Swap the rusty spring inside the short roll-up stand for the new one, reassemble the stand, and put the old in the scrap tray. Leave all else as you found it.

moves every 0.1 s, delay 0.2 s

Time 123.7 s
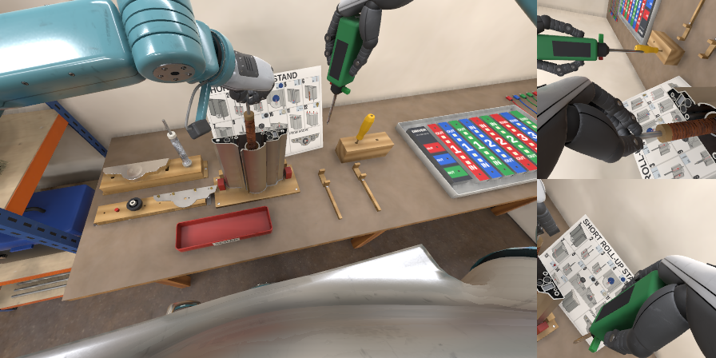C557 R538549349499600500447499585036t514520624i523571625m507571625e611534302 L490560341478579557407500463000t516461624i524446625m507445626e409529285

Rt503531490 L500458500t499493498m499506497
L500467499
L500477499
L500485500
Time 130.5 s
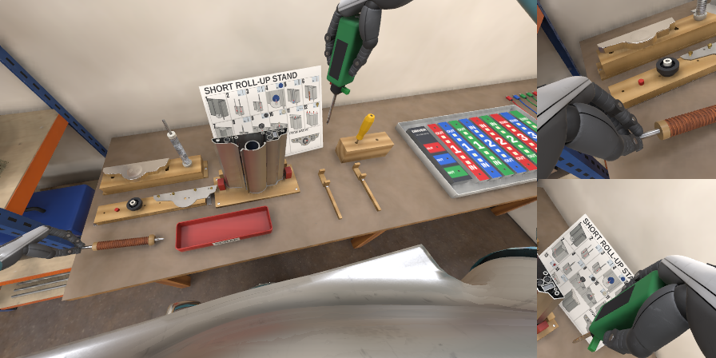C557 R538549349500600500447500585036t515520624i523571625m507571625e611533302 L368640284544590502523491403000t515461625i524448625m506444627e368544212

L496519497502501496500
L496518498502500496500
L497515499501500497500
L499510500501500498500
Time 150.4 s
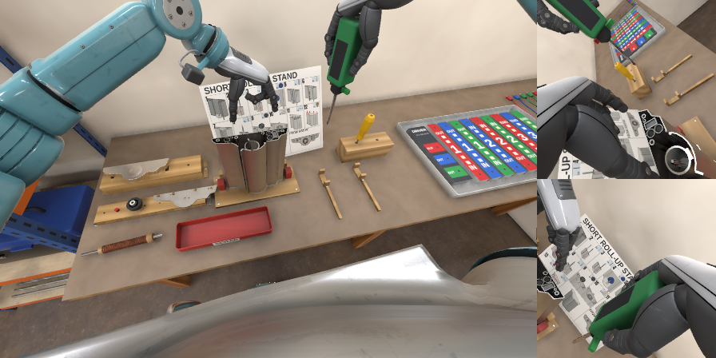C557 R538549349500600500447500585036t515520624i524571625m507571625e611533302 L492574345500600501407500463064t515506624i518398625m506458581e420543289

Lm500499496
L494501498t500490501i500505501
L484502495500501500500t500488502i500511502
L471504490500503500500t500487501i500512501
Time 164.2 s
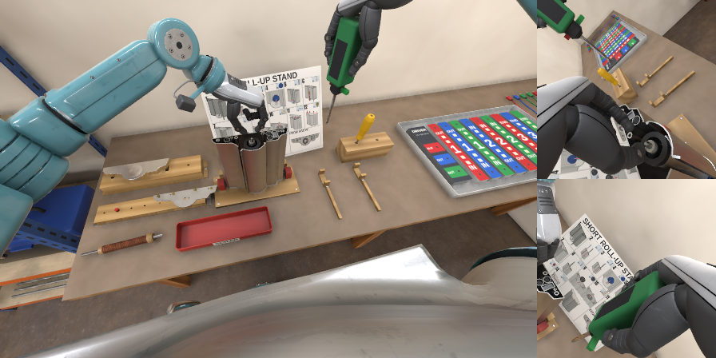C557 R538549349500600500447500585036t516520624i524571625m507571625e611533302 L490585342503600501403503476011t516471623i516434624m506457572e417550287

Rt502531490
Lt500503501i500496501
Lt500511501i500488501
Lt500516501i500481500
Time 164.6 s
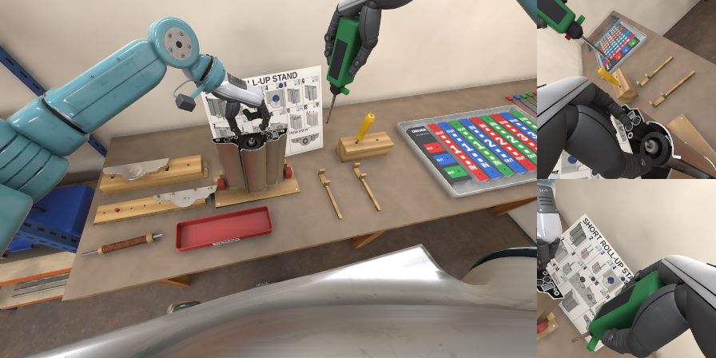C557 R538549349500600500447500585036t516520624i524571625m506571625e611533302 L490585342503600501403503476030t515485625i515422625m506457574e417550287

Lt501522498i501481499
Lt501518497i501484497
hold
Lt500505499
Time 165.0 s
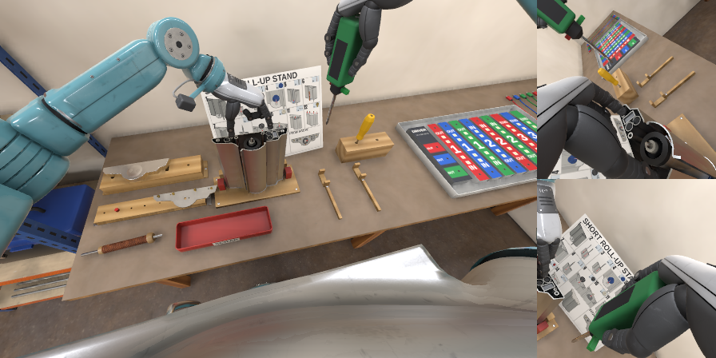C557 R538549349500600500447500585036t516520624i524571625m506571625e611533302 L490585342503600501403503476061t515504625i515400625m506457574e417550287

Rt501531490
hold
L497500499500499500500t500491502i500511502
L491499498500497500500t500488501i500516501
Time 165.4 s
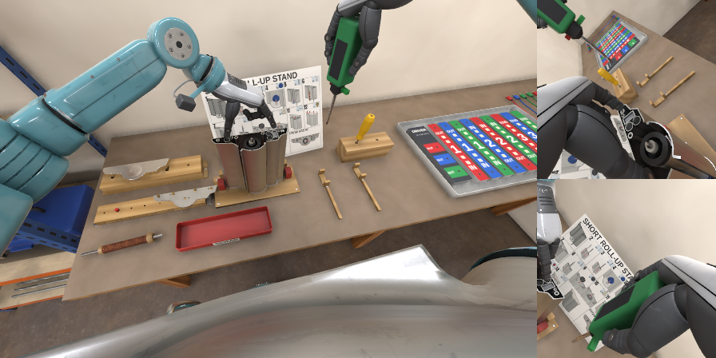C557 R538549349500600500447500585036t515520624i524571625m506571625e611533302 L490585342503600501403503476072t515512623i516394623m506457574e417550287

L484499496500494500500t500488501i500516496
L477498493500490500500t500491498i500513489
L469497491500487500500t500491493i501512484
L461496489499484500500t500488485i501510487
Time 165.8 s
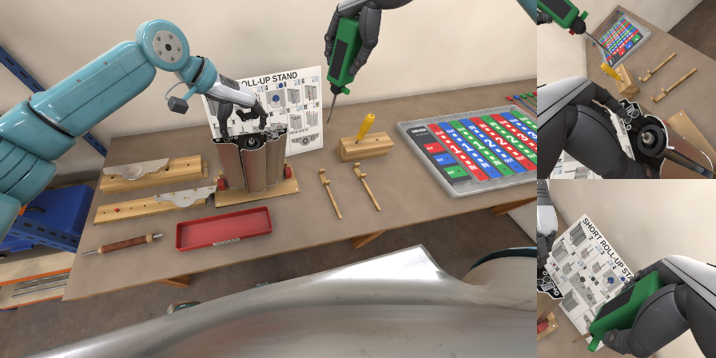C557 R538549349500600500447500585036t515520624i524571625m506571625e611533302 L485585341503600501405503469050t516500625i516413622m506457574e413550285

L455496487499481500500t500489484i501510493e460495474
L454496487499481500500t501490489i501510499
L454497487499481501500t501489495i500505500
L454501488499481501500t501490498i500505500
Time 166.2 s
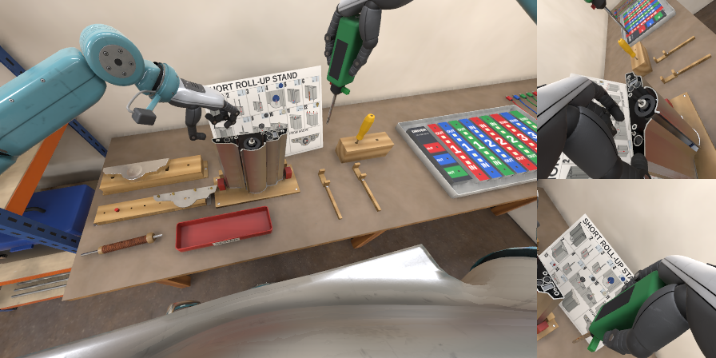C557 R538549349500600500447500585036t515520624i524571625m506571625e611533302 L468583336502600502416503446028t516485609i517427607m506457574e398550276

L454505488500481500500t500497499
L454510489500481500500
L453515489499481500500t500501500
L453521490499481500500t500497500
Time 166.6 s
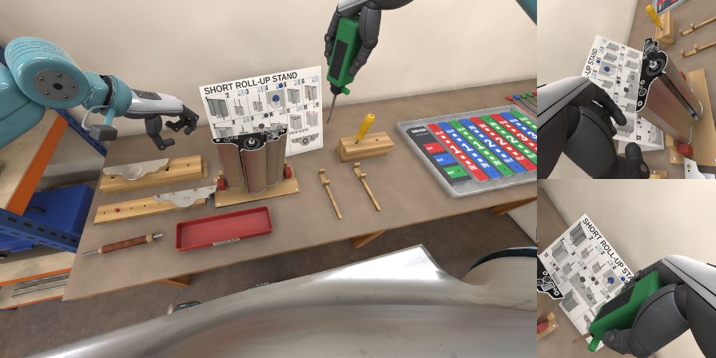C557 R538549349500600500447500585036t515520624i524571625m506571625e611533302 L448584330502600502434502425016t517476606i517433608m506457574e384549262

L453525491500481501500t501496500
L453528491500481501500t500499499i500502499e486500468
L453528490499481500500t500499500i500501500
L453528490499481500500t500499500i500502500
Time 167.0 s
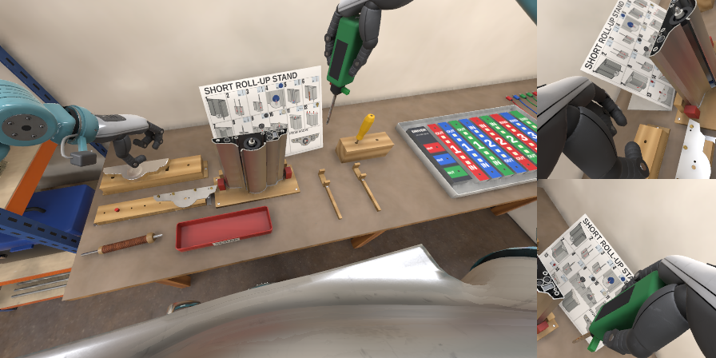C557 R538549349500600500447500585036t515520624i524571625m506571625e611533302 L427594326501600502459502409014t517474606i517433608m506457574e375551247

L453528491500481501500t501495499i501505498m500500497
L453528491500481501500t500499500i500499500m500499500
L453529491500481500500m500500501
L455530491500482500500
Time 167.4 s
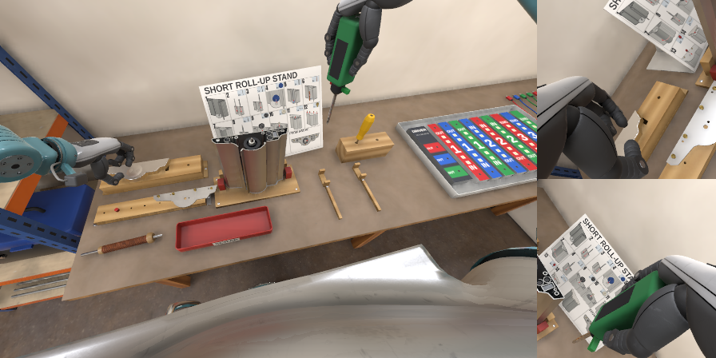C557 R538549349500600500447500585036t515520624i524571625m506571625e611533302 L407606322500600501486501401010t517472606i518437606m506457573e371551234

L459531492500484501500
L464532493500487501500
L470534494500490500500
L476537495500493500500
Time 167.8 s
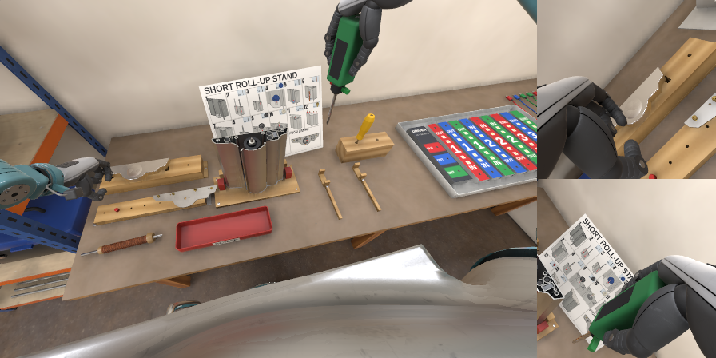C557 R538549349500600500447500585036t515520624i524571625m506571625e611533302 L388619318500600501512501401012t517472606i517434607m506457574e370553227

L483537497
L488533498
L492527498500499501500e503507506
L495520498e503506505
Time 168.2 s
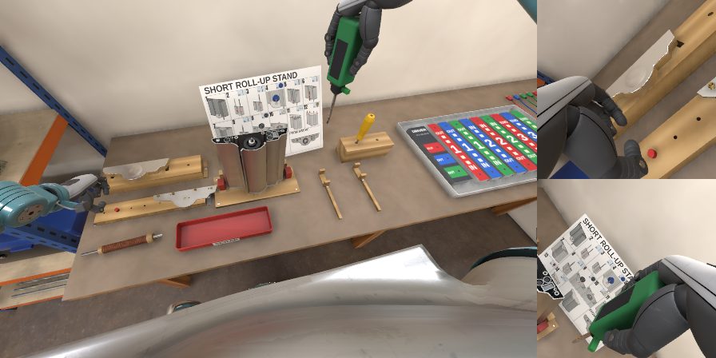C557 R538549349500600500447500585036t515520624i524571625m506571625e611533302 L379635317500600500520500402012t517472606i517434607m506457574e371557226

L496512499500500500500
L498506499
hold
L500500500
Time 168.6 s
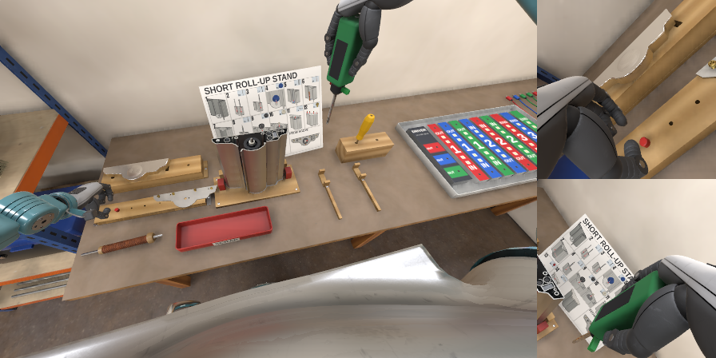C557 R538549349500600500447500585036t515520624i524571625m506571625e611533302 L377642316500600500521500402012t517472606i517434607m506457574e372560228

hold
L500502500
L500506500
L500510500
L500514500
L500515500
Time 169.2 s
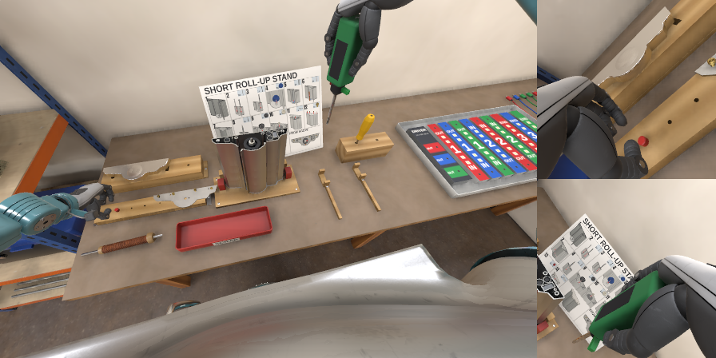C557 R538549349500600500447500585036t515520624i524571625m506571625e611533302 L377644316500600500521500402012t517472606i517434607m506457574e373561228

L500513500
Rt501531491 L500510500
L500508500
L500505500
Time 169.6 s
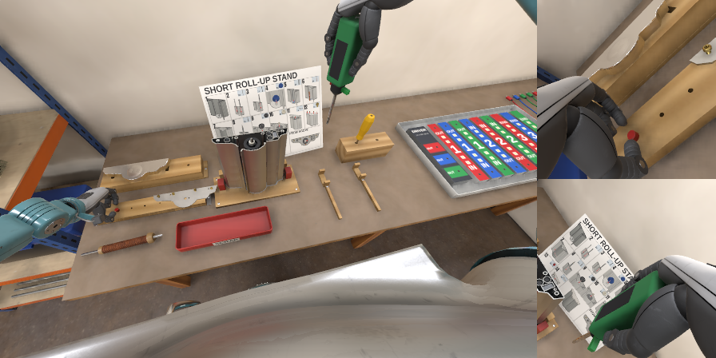C557 R538549349500600500447500585036t515520624i524571625m506571625e611533302 L376650316500600500520500402012t517472606i517434607m506457574e374564230

L500502500
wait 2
Lt500496501i500504501
hold
Li500504500
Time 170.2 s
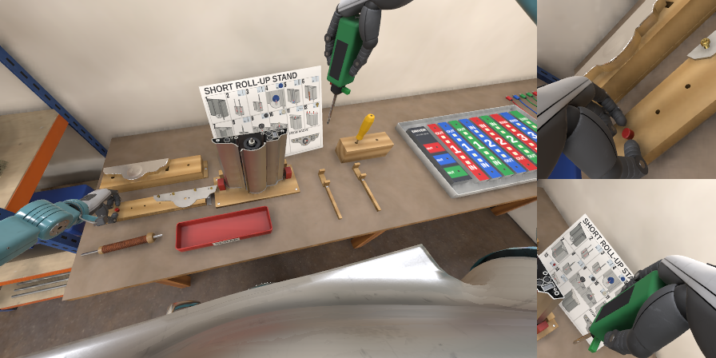C557 R538549349500600500447500585036t514520624i524570625m506571625e610533302 L376652316500600500521500402012t517472606i518434607m506457574e375566231

Lt501497500i501505500
Li501505500
Lt500498500
Lt500497500i500504501
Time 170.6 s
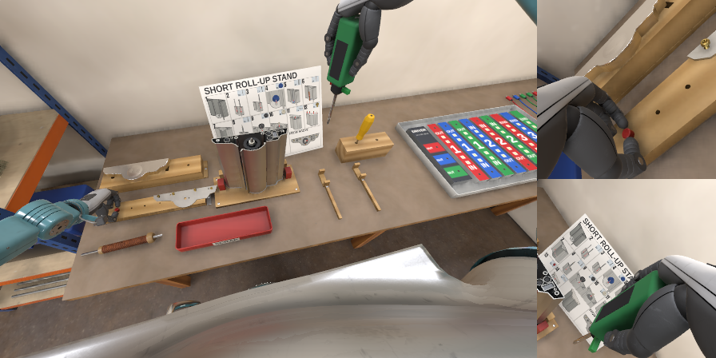C557 R538549349500600500447500585036t514520624i524570625m506571625e610533302 L376651316500600500521500402006t517469607i518439607m506457574e375566231

Lt500497500i500504501
Lt500501499i500501499
Lt500498498i500502498m500500498
Lt501495497i501504497m500500497
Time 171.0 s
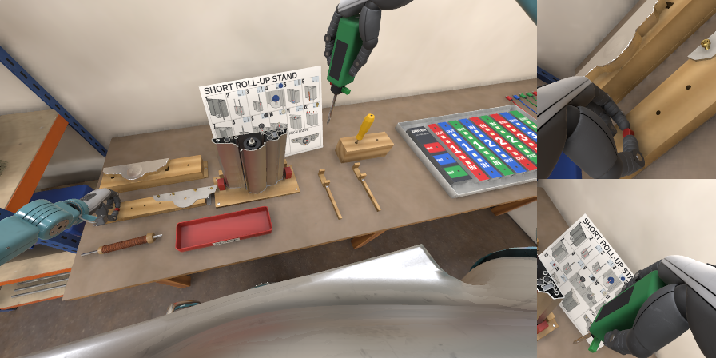C557 R538549349500600500447500585036t514520624i524570625m506571625e610533302 L376651316500600501521501402001t517466607i518443608m506457574e375566231

Lm500500497
Lt501495498i501506498m500500497
L501500499m500500497
Rt503531491 L501498499t500495498m500500497
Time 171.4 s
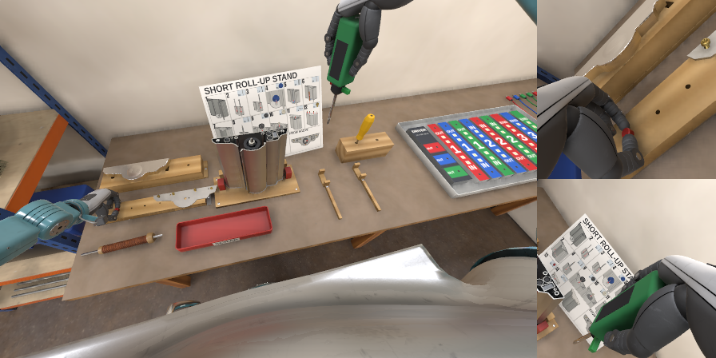C557 R538549349500600500447500585036t514520624i524570625m506571625e611533302 L376652316500600500521501402001t518466606i519443607m506457572e375566231

L500496500m500500497
L499493500i501506497m500500497
L499490499
L500489500m500500497
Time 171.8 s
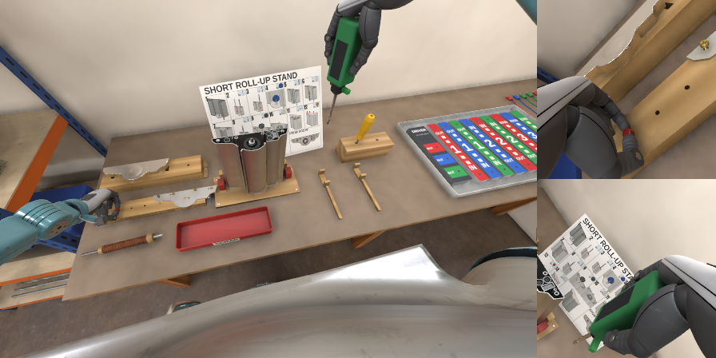C557 R538549349500600500447500585036t514520624i524570625m506571625e611533302 L377651316500600500520500402001t518466606i519443608m507457568e375565230

L502490500
L504489501
L509486502m500499498
L515484504
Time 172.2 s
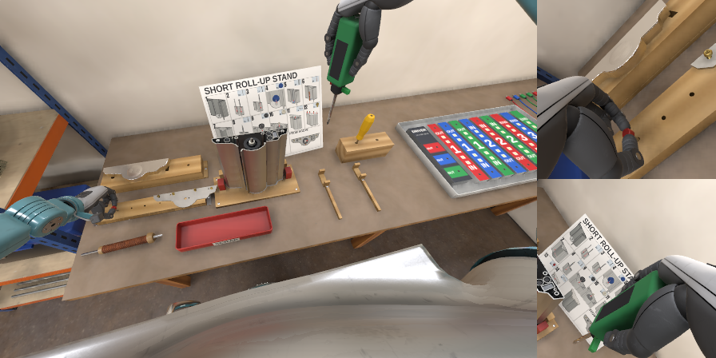C557 R538549349500600500447500585036t514520624i524570625m506571625e611533302 L377647316500600500521500402001t517466606i519443608m507456565e373563229

L523484505
L530486506
L537489508
L541493509e506508514
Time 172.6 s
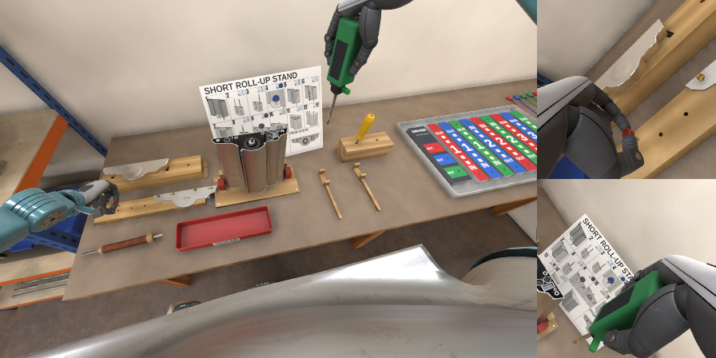C557 R538549349500600500447500585036t514520624i524570625m506571625e611533302 L383640318500600500521500402001t517466606i519443608m507456563e373562229

L544497509e508511518
L545499510e511514519
L545499510e514516520
L544500510e516516521
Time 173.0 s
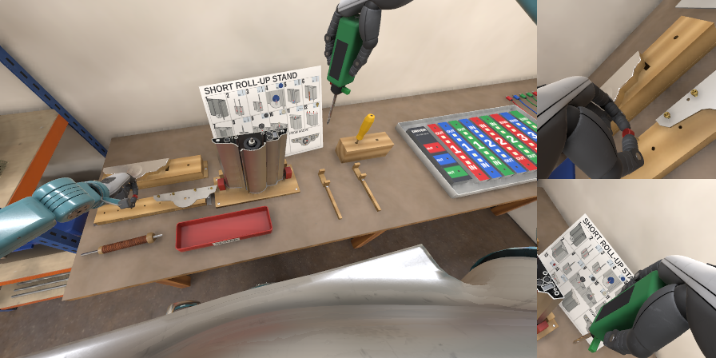C557 R538549349500600500447500585036t514520624i524570625m506571625e611533302 L400637321500600500520500402001t517466606i519443608m507455563e375565234

L541503508e517516520
L537505508e517515519
L531507507
L525508505
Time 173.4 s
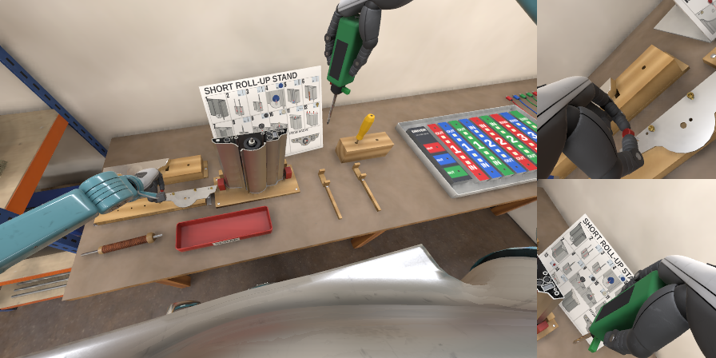C557 R538549349500600500447500585036t514520624i524570625m506571625e611533302 L419637325500600500521500402001t517466606i519443608m507455563e382572243

L518510503
L511509502
Rt504531491 L506507501
L504504501
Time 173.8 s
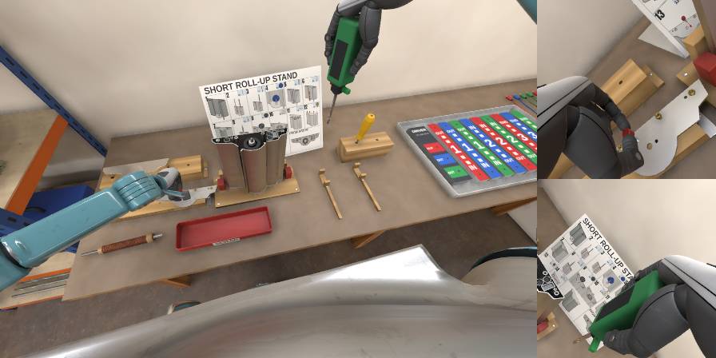C557 R538549349500600500447500585036t514520624i524570625m506571625e611533302 L431641328500600500521500402001t517466606i519443608m507455563e388578249

hold
hold
hold
L500504498t501493497i501507496
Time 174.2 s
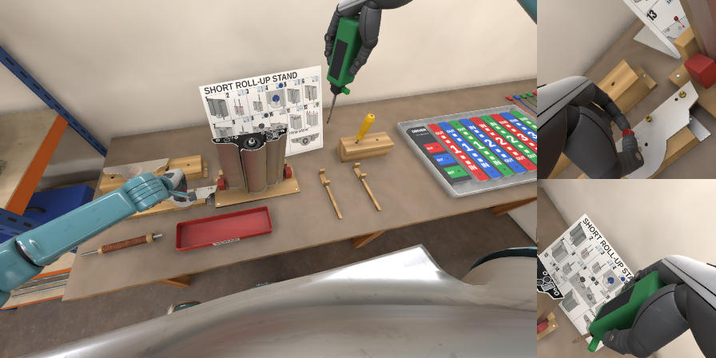C557 R538549349500600500447500585036t515520624i524571625m506571625e611533302 L433643328500600500520500402001t517466606i519443608m507455563e390579250

L500508497t501491496i502509495
L500508498
L500505500t501490496i502510495
L500504500
L500504500
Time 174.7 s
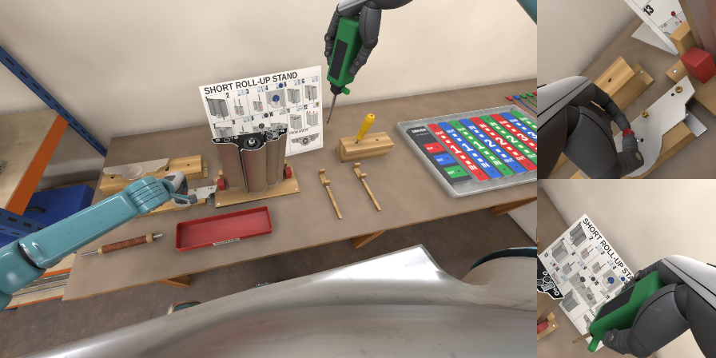C557 R538549349500600500447500585036t515520624i524571625m506571625e611533302 L433645328500600500520500402001t517466606i519444608m507455563e390580249

L500503500
L500503500
hold
hold
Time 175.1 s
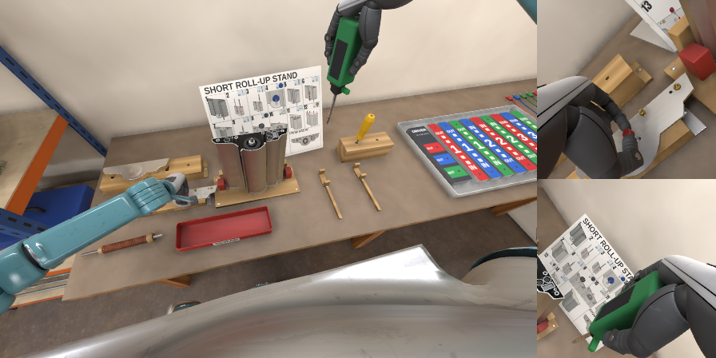C557 R538549349500600500447500585036t515520624i524571625m506571625e611533302 L432647328500600500520500402001t517465606i519444608m507455563e391581249

hold
L500503500
L500505500
L500506500
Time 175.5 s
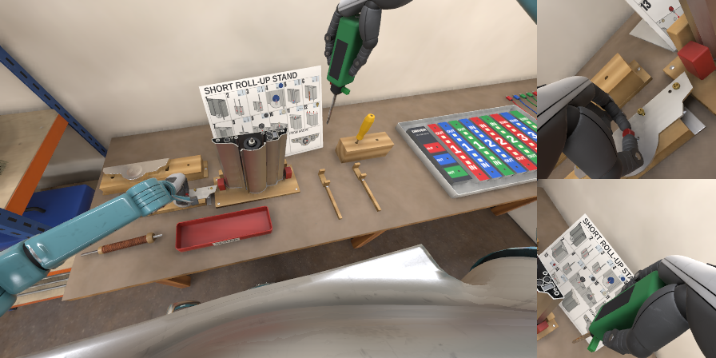C557 R538549349500600500447500585036t515520624i524571625m506571625e611533302 L433647328500600500520500402001t517465606i519444608m507455563e391581249

L499506500
L500505500
L500503500
L500502500
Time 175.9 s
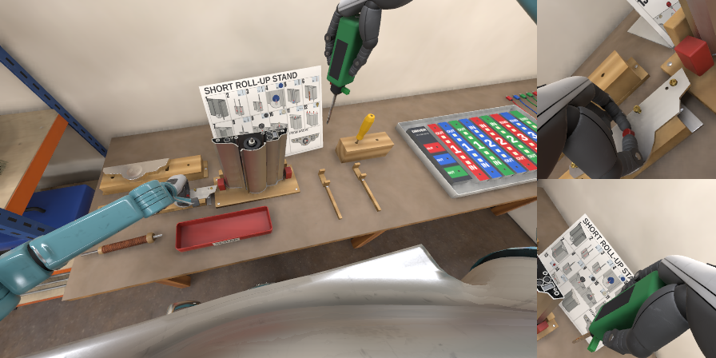C557 R538549349500600500447500585036t515520624i524571625m506571625e611533302 L433650328500600500520500402001t517465606i519444608m507455563e392582249

hold
hold
Lt501495498i501505497
Lt500499500i500501500
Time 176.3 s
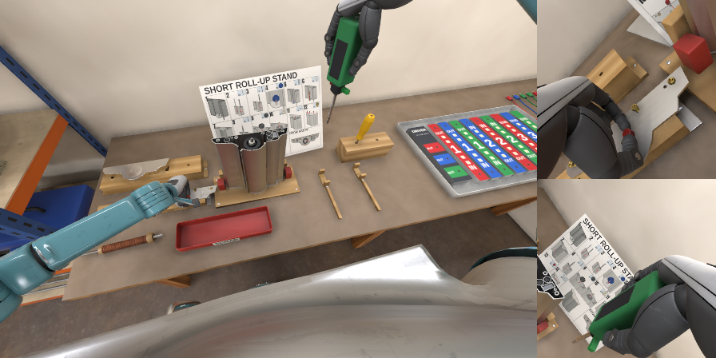C557 R538549349500600500447500585036t515520624i524571625m506571625e610533302 L433650328500600500520500402001t517465606i519444608m507455563e392582249

Lt500501500i500499500
Lt500502500i500498500
Lt500502500i500497500
Rt502531490 Lt500503500i500497500
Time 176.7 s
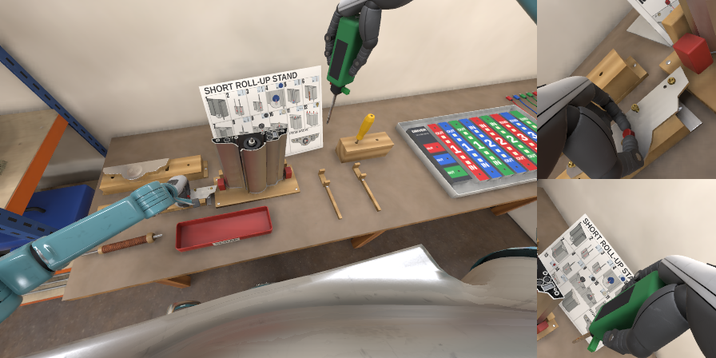C557 R538549349500600500447500585036t515520624i524571625m506571625e611533302 L433650328500600500520500402002t517466607i519443608m507455563e392582249

Lt500508500i499490500m500501504
Lt500509500i498489500m500502507
Lt500508500i498490500m500502507
Li498494500m500500506
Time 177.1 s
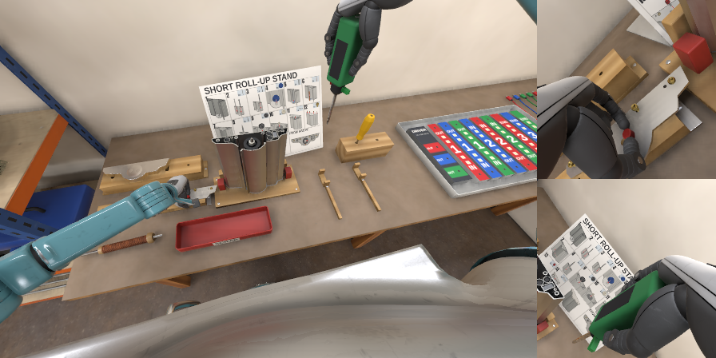C557 R538549349500600500447500585036t515520624i524571625m506571625e611533302 L433651328500600500520500402008t517470607i519439608m507456564e392582249

L500497500t500499500i499500500m500499505
L500490500t500493499i501506499m500499502
L499481500t501489497i502511497m500500498
L499474500t501490497i502510497e491488503
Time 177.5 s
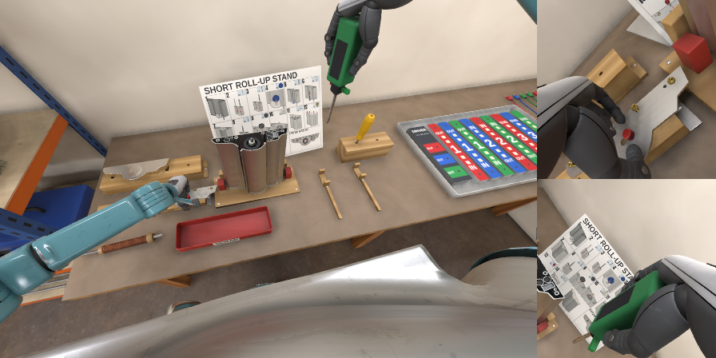C557 R538549349500600500447500585036t515520624i524571625m506571625e611533302 L433650328500600500520500402019t517478607i517430607m507457572e392582249

L500474500t500502501i500498501m500500502e492487503
L500479500t500504502i499494503e494491502
L500486500
Lt500502501
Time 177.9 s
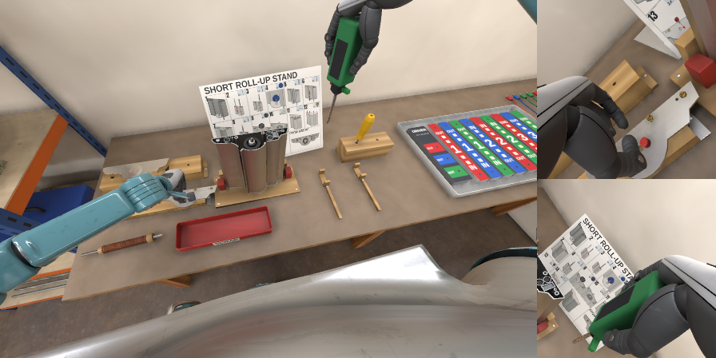C557 R538549349500600500447500585036t515520624i524571625m506571625e611533302 L432641328500600500520500402005t518468604i519439605m507457571e389578249

hold
hold
Lt500501501i499499502m500500501
Lt500506509i499491511m499499512
Lt500517516i500476517m498489532
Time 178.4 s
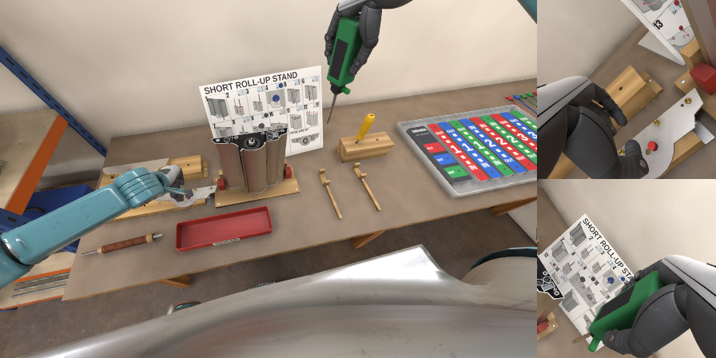C557 R538549349500600500447500585036t515520624i524571625m506571625e611533302 L432637328500600500520500402013t518473607i518433608m507457574e388577250

Lt500529516i504468513m499460546
Lt498531508i506475505m501441537
Lt499521501i506489500m502449517
Lt498509498i504494499m501477502
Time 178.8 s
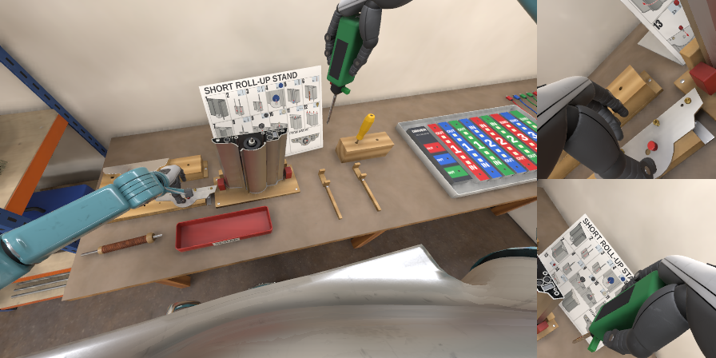C557 R538549349500600500447500585036t515520624i524571625m506571625e611533302 L432637328500600500520500402062t518496625i519403626m505434617e388577250

Lt499504499m500491499
Lt499503499
L500501499t499493501i500505501m500504500
L499505499i500510501m500509500
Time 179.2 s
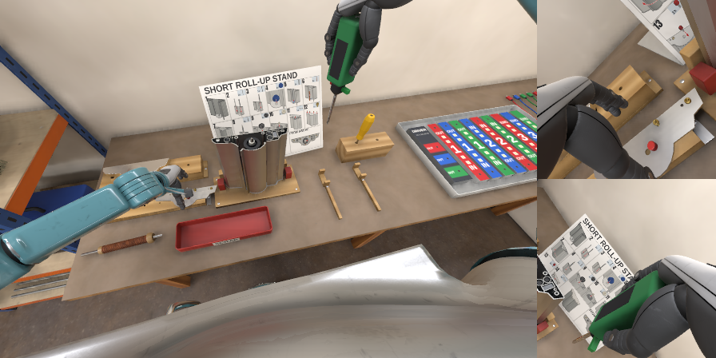C557 R538549349500600500447500585036t515520624i524571625m506571625e611533302 L432637328500600500520500402096t516511623i524396625m506396625e388577250

L498509498501501500500t500492501i500508500m500510500
L498514498t500495500i500502499m500505500
L497516498501501500500i500500499
L498517499t500496500m500502500
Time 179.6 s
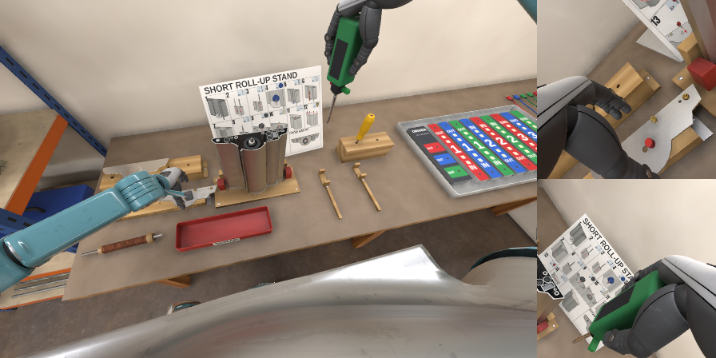C557 R538549349500600500447500585036t515520624i524571625m506571625e611533302 L432640327500600501520501402083t515503625i523406626m506404625e388577249

L499514499t500500499i500500499m500501500
L500511500t500501500i501500500
L500507500
L500503500
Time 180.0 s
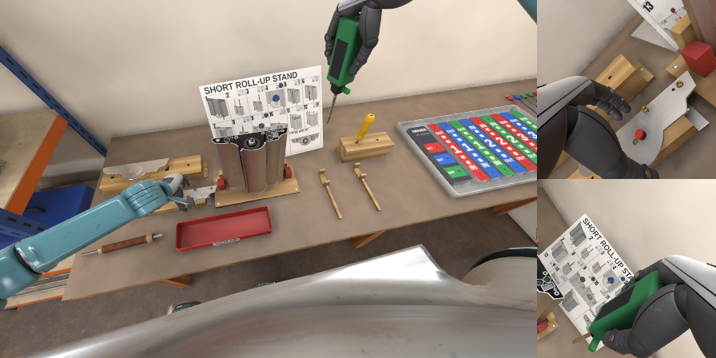C557 R538549349500600500447500585036t515520624i524571625m506571625e611533302 L431646327500600502519502402079t515500624i524406625m506406625e389580247

hold
Li499500500
hold
L500500500t500496500i500504500m500503500
L500501500i500501500m500502500
Rt501531491 Lt500499500m500501500
L500501500t500496500i500505500m500505500
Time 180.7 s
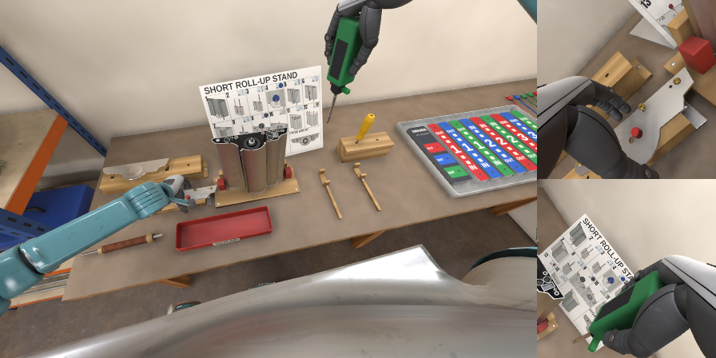C557 R538549349500600500447500585036t515520624i524571625m506571625e611533302 L431648327500600502519502402077t515499625i524407625m506407625e390581247

Lt500496500i500504500
Li500504500m500505500
Lt500496500i500504500m500504500
Lt499500500i500500499m501500500
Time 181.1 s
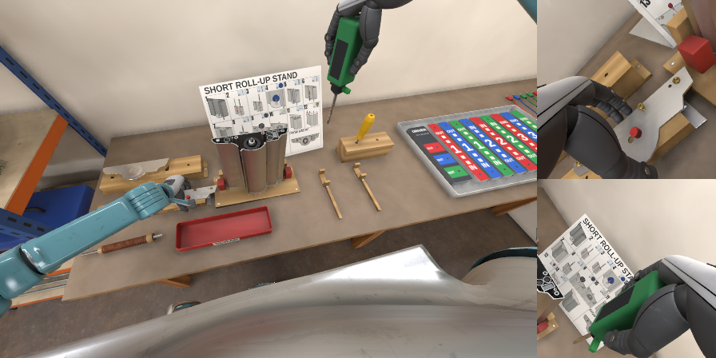C557 R538549349500600500447500585036t514520624i524570625m506571625e611533302 L431648327500600502519502402069t515495625i524411626m506412625e390581247

Lt500495500i500502500m500503500
Lt500490500i500504500m500505499
Lt501486499i499507500m500507499
Lm500507499
Lt500487499i500507500m500509499
L500498500t500488499i500506500m500508499
L500497500t500490499i500505500m500506499
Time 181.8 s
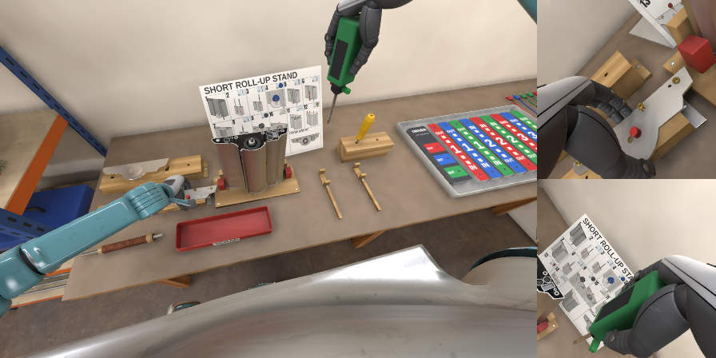C557 R538549349500600500447500585036t514520624i524570625m506571625e611533302 L431648327500600502519502402061t516491624i523415625m506415625e390581247

L499497500t500492500i500503500
L500497500t500494500m500504500
Lt499495500i500502500
L500499500
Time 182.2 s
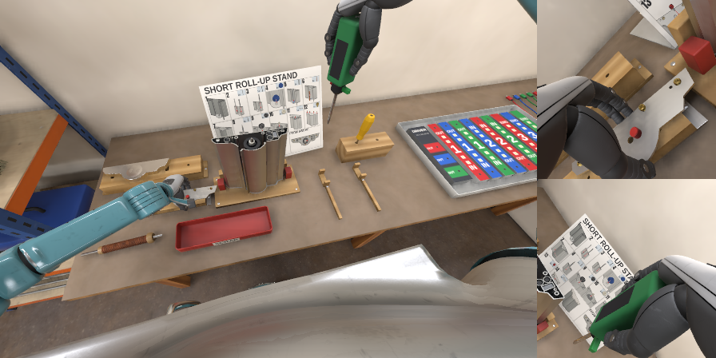C557 R538549349500600500447500585036t514520624i524570625m506571625e611533302 L431647327500600502519502402062t515492624i524415625m506415625e390581247

Rt503531491 Lt500492500
Li500503500m500505499
Lt501491500
L500498499
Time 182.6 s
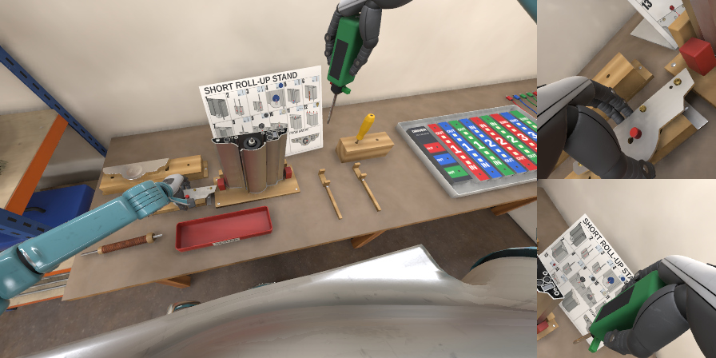C557 R538549349500600500447500585036t514520624i524570625m506571625e611533302 L431647327500600502519502402062t515492624i524415625m506415626e390581247

L500496499
L500492500
L500488500
L499481500e494490502
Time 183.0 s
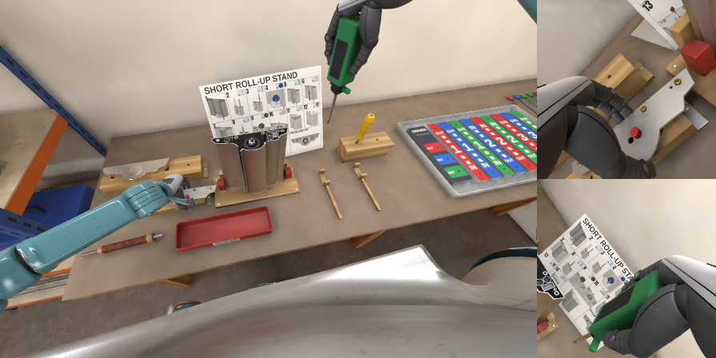C557 R538549349500600500447500585036t514520624i524570625m506571625e611533302 L431646327500600502519502402062t515492624i524415625m507415625e390580247

L498474499e491487502
L497467499e490485501
L497461499500499500500e491485502
L497455500e490482503
